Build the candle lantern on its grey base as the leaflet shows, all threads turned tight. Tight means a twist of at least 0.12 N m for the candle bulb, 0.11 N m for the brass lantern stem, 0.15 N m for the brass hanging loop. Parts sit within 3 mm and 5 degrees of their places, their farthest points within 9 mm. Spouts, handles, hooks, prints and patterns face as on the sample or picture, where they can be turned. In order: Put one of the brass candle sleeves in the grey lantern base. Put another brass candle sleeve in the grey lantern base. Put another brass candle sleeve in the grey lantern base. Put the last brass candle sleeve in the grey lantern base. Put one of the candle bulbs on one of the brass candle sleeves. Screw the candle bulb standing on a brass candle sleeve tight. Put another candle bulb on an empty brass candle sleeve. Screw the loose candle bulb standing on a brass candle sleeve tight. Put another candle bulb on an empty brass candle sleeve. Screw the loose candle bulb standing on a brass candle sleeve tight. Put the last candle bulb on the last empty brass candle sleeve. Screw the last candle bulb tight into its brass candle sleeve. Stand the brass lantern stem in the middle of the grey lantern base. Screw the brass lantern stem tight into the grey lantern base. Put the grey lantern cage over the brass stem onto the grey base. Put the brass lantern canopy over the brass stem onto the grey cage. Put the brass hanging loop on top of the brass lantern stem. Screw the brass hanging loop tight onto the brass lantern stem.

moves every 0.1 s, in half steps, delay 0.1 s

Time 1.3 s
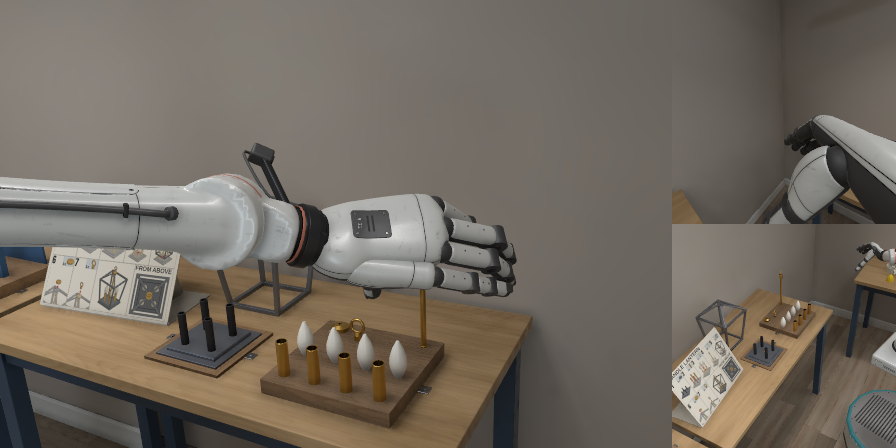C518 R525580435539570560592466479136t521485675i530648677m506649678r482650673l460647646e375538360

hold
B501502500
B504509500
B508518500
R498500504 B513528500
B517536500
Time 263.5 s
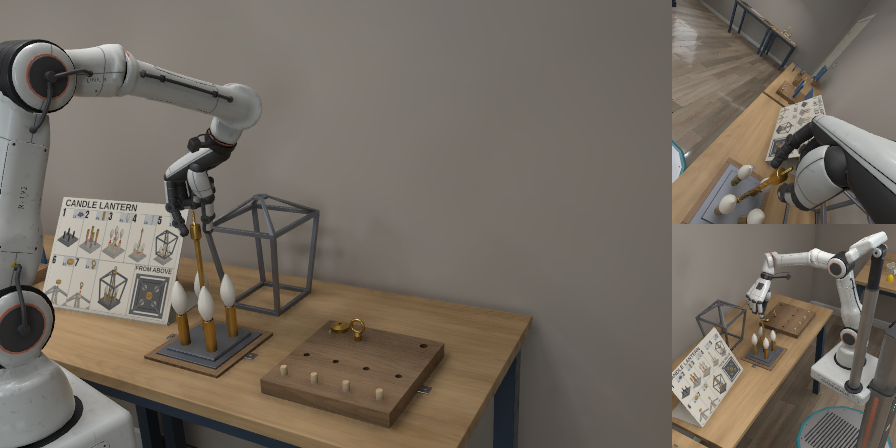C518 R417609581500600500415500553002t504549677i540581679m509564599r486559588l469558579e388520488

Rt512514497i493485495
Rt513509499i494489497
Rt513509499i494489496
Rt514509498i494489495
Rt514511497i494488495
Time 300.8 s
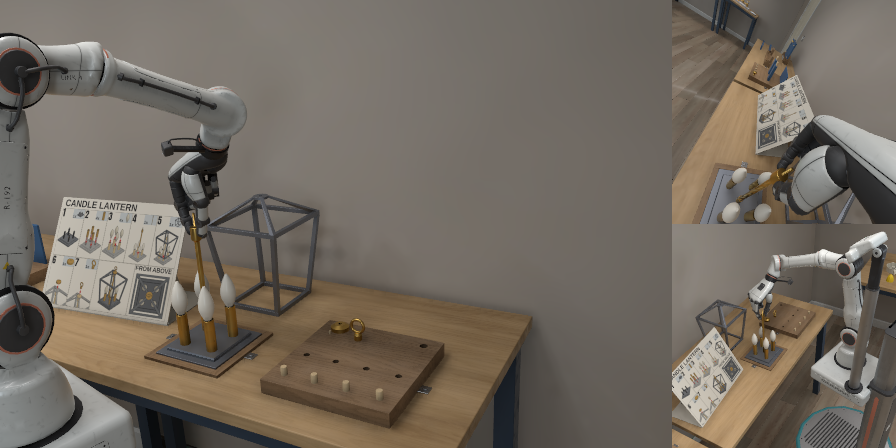C518 R417609581499600500437500578007t517546676i524584678m509564589r485561579l469560572e382517480

hold
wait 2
Rt512523493
R500488498t507513497i500488496
R500466498t501501500i500499500
R504442508502500498500t499499500i500501500
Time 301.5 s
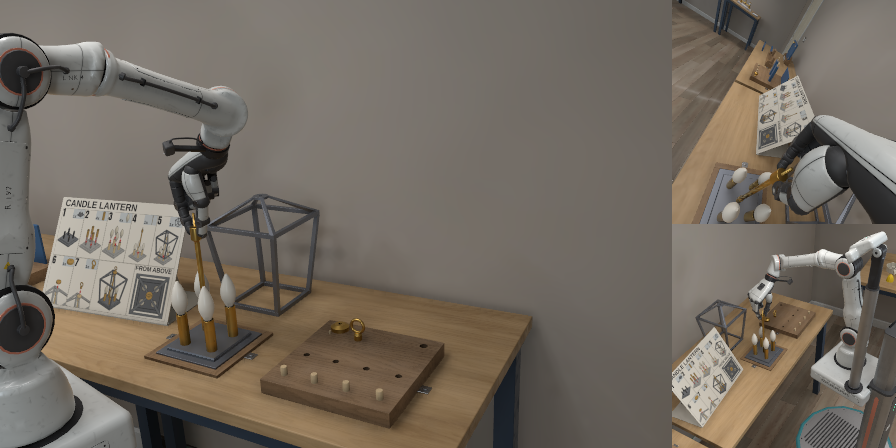C518 R417609581499600500436500577007t518546676i524584678m509564589r485561579l469560572e383517480

R512428526506498496500t498499500i501501500
R525446550506496494500t499495500i499506500m500500503r500499502l500499502
R535470571508494494500t502490500i498511500m500495506r501496505l501496504
R539490583510492492500t503486500i498516500m500499508r500498508l500498506
R541498587512492490500t503485500i499517500m500497507r500499505l502497506
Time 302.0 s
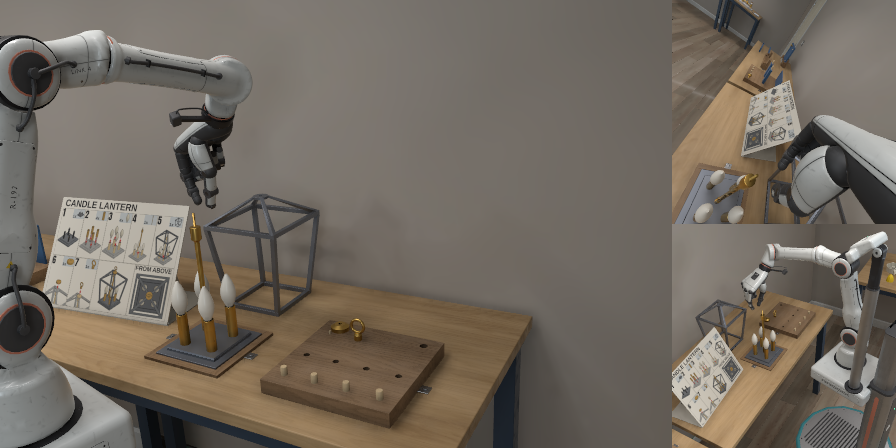C518 R422595592503600505434499575014t518541676i523590678m509563592r486559582l469558574e386519485

R541500589514492488500i499511500m500501509r500500503l501499507
R541500587514492488500m500500508r500500503l501499506
R541500587516492488500
R541504587516492488500r500500503
R537508579516492488500r500500503
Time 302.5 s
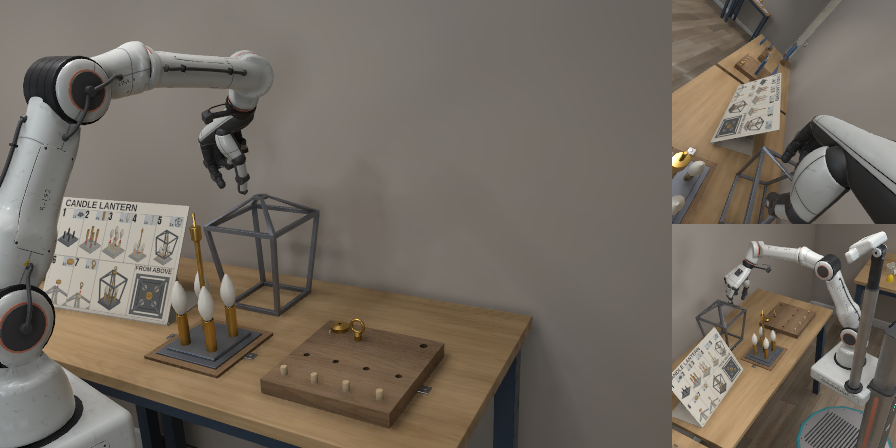C518 R435595620513598516427498569036t521526676i521606678m509561605r486558590l470555584e398530506

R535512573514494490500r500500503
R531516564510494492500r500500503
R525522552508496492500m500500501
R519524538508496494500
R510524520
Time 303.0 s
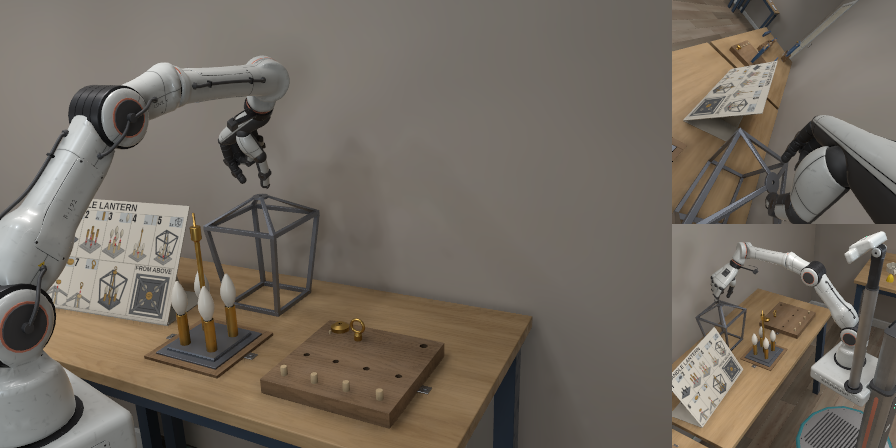C518 R443599638518595524424498565037t521526676i521606678m509561605r486557594l470555584e404540517

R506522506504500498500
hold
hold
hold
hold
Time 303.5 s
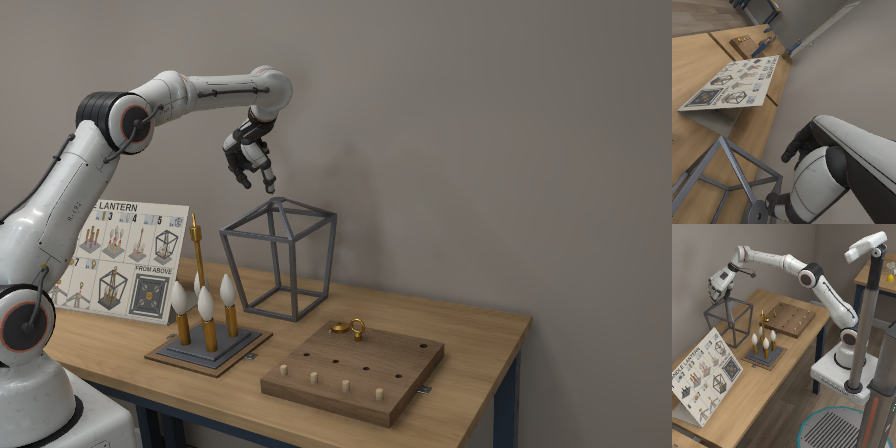C518 R444603641519594527423498564037t521526676i521606678m509561606r486557594l470555584e405542519

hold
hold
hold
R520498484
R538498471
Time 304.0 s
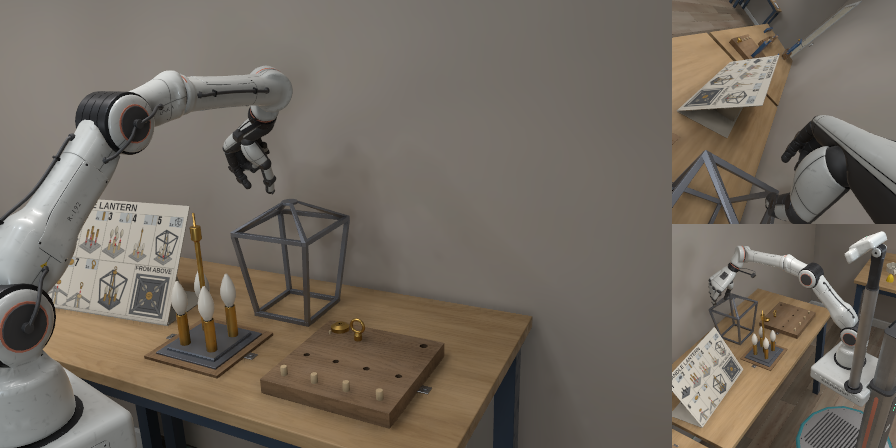C518 R445603641520594527423498564037t521526676i521606678m509561606r486557594l470555584e405542519

R547498465
R542498469
R534500473498502500500
R524500480
R514498488
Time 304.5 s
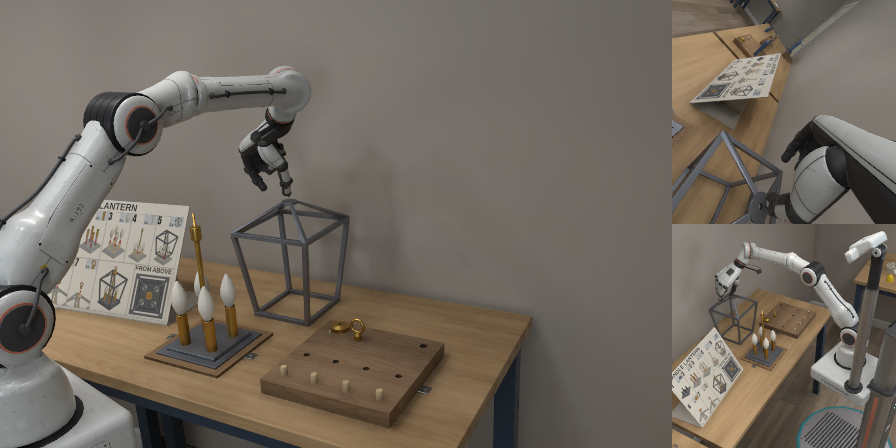C518 R456603634520594526424498564037t521526676i521606678m509561606r486557594l470555584e409543516

hold
hold
hold
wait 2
R498498498
hold
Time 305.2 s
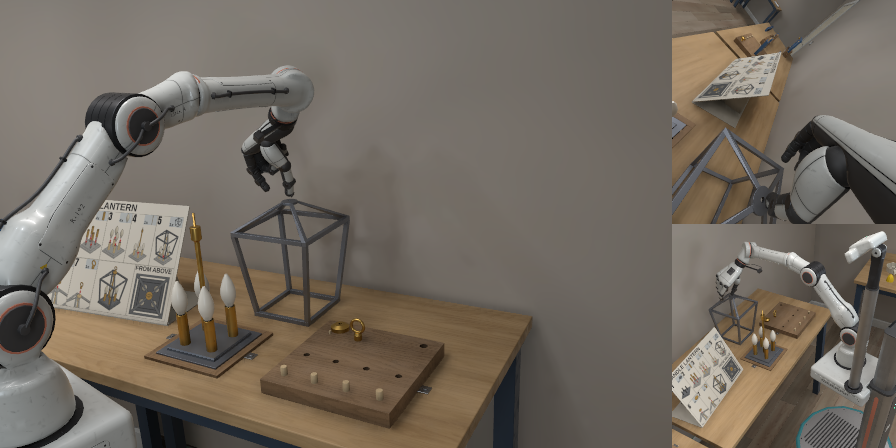C518 R457603633520595526424498565037t521526676i521606678m509561606r486557594l470555584e410543516

hold
hold
R516496482
R531496466
R535496463
R526496474
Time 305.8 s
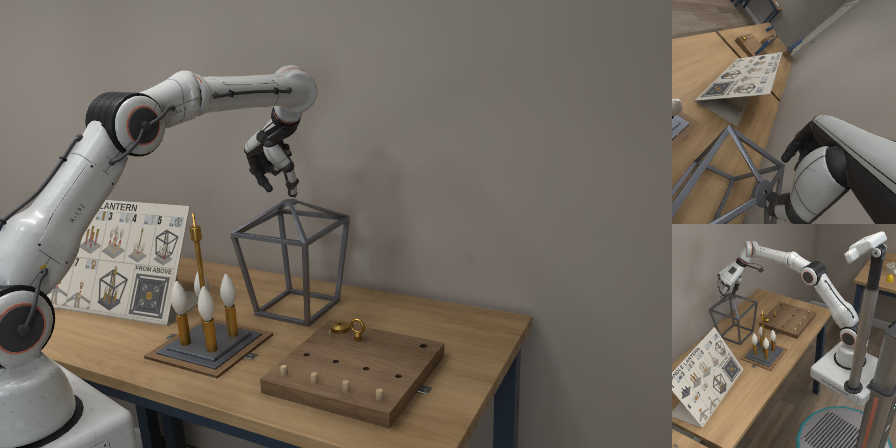C518 R460603630520595526424498565037t521526676i521606678m509561606r486557594l470555584e411542514

R514496486
R504498492500500500500
hold
hold
R500508498t500503500i500497500
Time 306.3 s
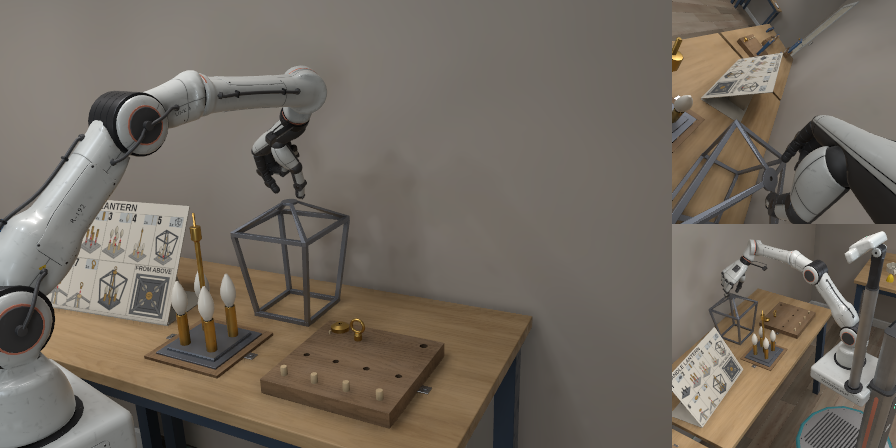C518 R464603626520594526424498564037t521526676i521606678m509561606r486557594l470555584e413542513

R500522498t500505500i500495500
R500526498i500495500
R500522498t500504500i500495500
R500514496t500504500i500495500
R498506496i500495500
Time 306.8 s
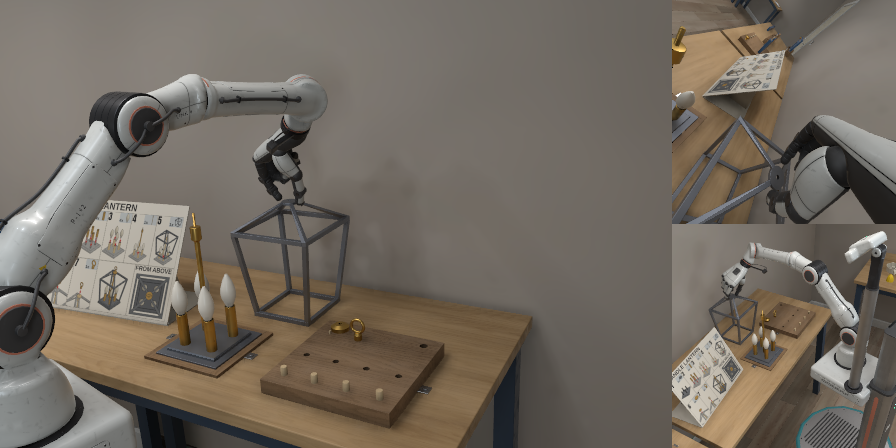C518 R464608627520595526424498565029t521531676i522601678m509561606r486557594l470555584e413542513

R498500496t500504500i499495500
Rt500504500i499495500
R500498498i500495500
Rt500499500i500494500
Ri500494500
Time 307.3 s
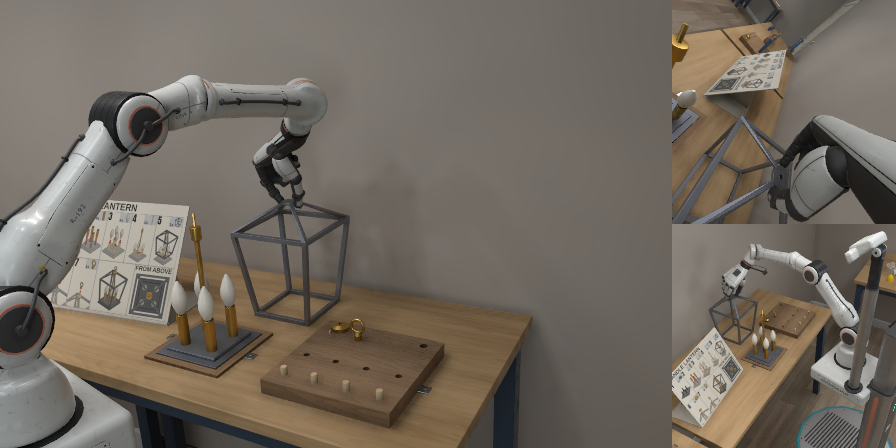C518 R464609626520594526424498565021t521535677i521594678m509561606r486557594l470555584e413542513

Rt500501500i500499500
Rt501512498i502489497m500500498r500500498l501500499
Rt502524494i504478492m500499495r500500496l501500496
Rt503532491i505470489r500500496
Rm500500495r500500496l501501496
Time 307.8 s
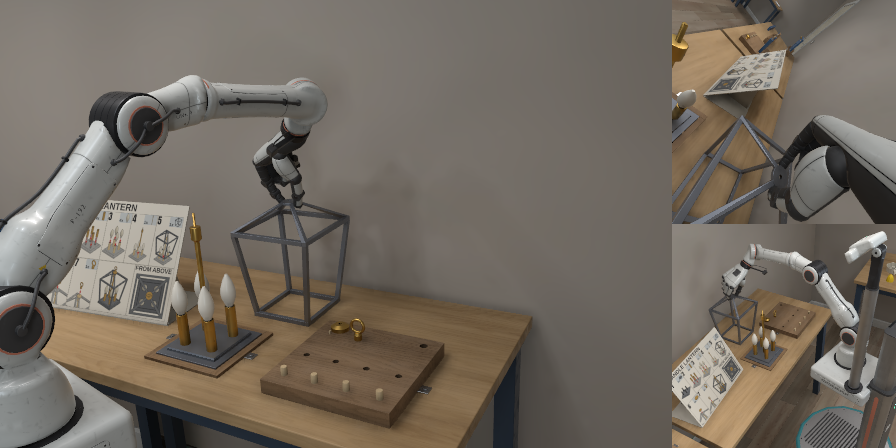C518 R464609626520594526424498565018t522536676i522590678m509561604r486557592l470555583e413542513

Rt502531491i505470489m500500495r500500496l501501496
Rr500500496
Rm500500496r500501496l500501497
Rm500500496r500501496l500501497
hold
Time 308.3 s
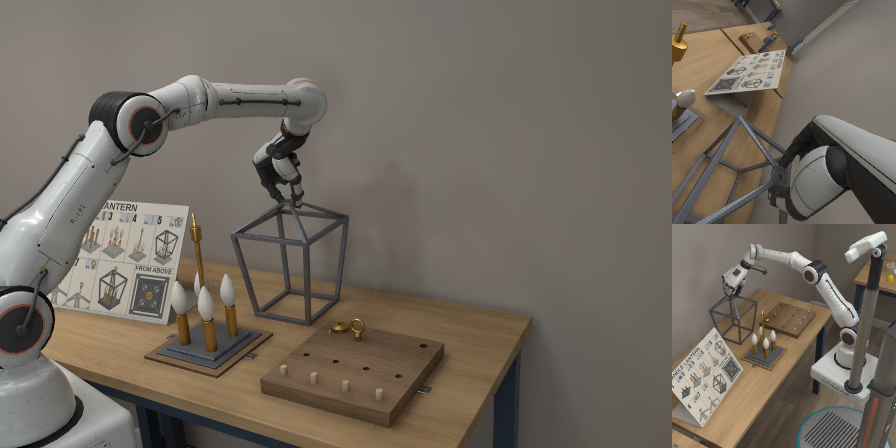C518 R464609626520594526424498565017t522537676i523590678m509561596r486557586l470557577e413542513

R500490498m500500496r499501496l500501497
R500482496
R498466496m500501497r499501497l500501498
R496448496t504531491m500502498r500502498l500501499
R494434494
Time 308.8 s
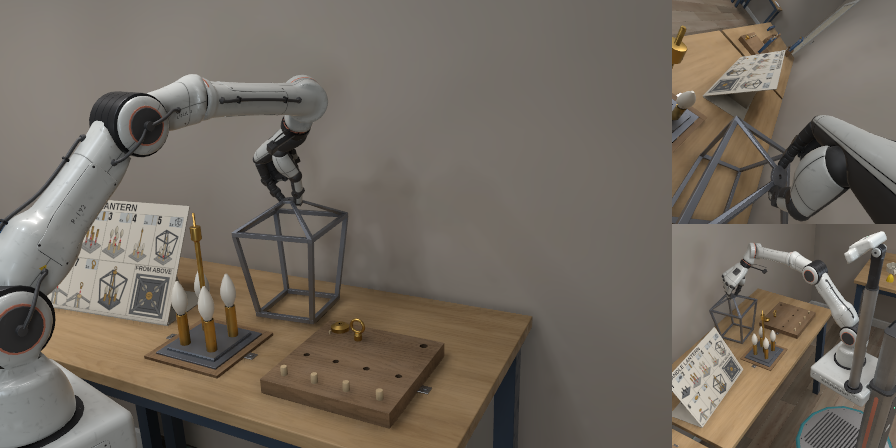C518 R464606626520595526424498565017t521537676i523589678m509561591r486559581l469558573e413542513

R490420488
R484408482
R478404476500502500500
R472400470
R465394467500502500500
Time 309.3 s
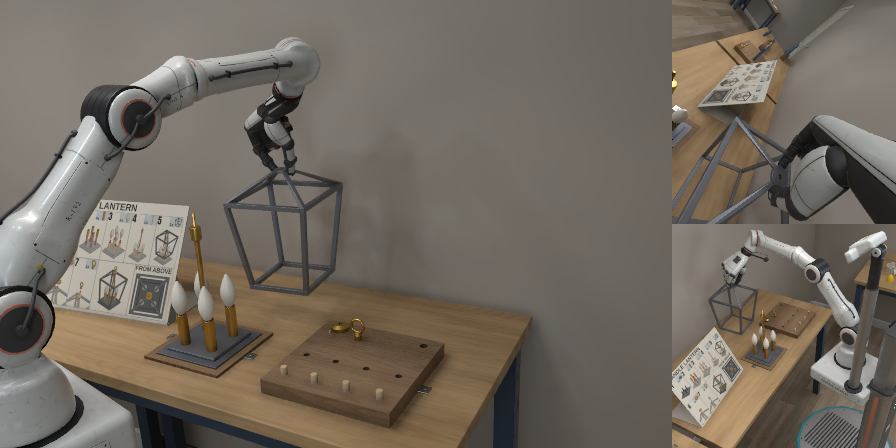C518 R461586623520594526424498565018t521537677i523589678m509563590r486560580l469559572e410538510

R463394465500502500500
R463396465500502500500
R465398465
R465398463498502500500
R463396463t504531490i503471489m500501499r499501500
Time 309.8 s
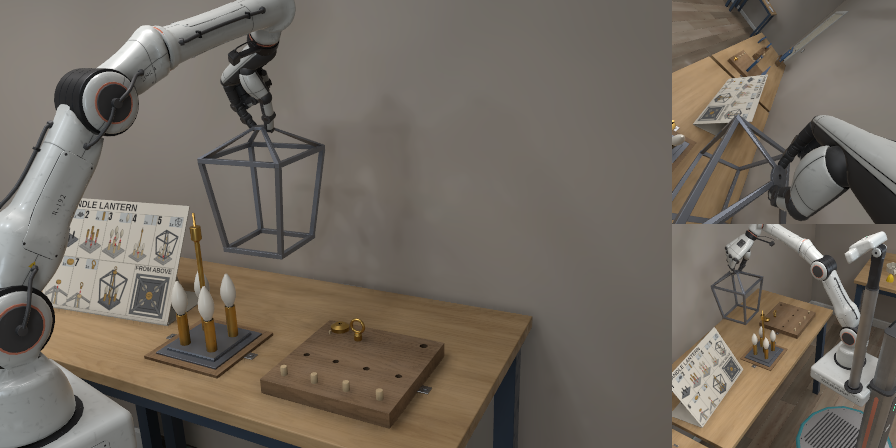C518 R451558615521594527425498566018t522537677i523589678m509563590r486560580l469559572e404531504

R461396463500502502500
R459402459500502502500
R453408453498502500500
R443430443498502500500
R433450435
